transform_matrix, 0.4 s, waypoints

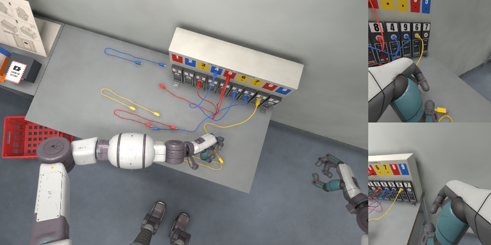R 650 -402 264, -8 59 -81, 100 5 -7, 13, tips 24 35 133, 26 82 135, 9 54 92. L 565 -50 71, -13 -59 -80, -98 20 1, 13, tips 24 -35 133, 26 -82 135, 8 -54 93. Base. Camera 463 57 1286, 14 7 -99, 43 -90 -1
right matrix: 0.002 0.997 -0.080 0.650 0.808 0.046 0.587 -0.402 0.589 -0.066 -0.805 0.264; gripper: 0.013; thumb: 0.024 0.035 0.133; index: 0.026 0.082 0.135; middle: 0.009 0.054 0.092
left matrix: -0.150 -0.980 -0.128 0.565 -0.785 0.197 -0.587 -0.050 0.600 0.013 -0.800 0.071; gripper: 0.013; thumb: 0.024 -0.035 0.133; index: 0.026 -0.082 0.135; middle: 0.008 -0.054 0.093
base: 0.000 0.000 0.000

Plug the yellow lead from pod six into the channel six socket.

right matrix: 0.002 0.997 -0.081 0.650 0.808 0.046 0.588 -0.402 0.590 -0.066 -0.805 0.263; thumb: 0.024 0.034 0.133; middle: 0.009 0.054 0.093
left matrix: -0.234 -0.958 -0.167 0.563 -0.769 0.287 -0.571 -0.050 0.595 -0.005 -0.804 0.029; index: 0.025 -0.082 0.135
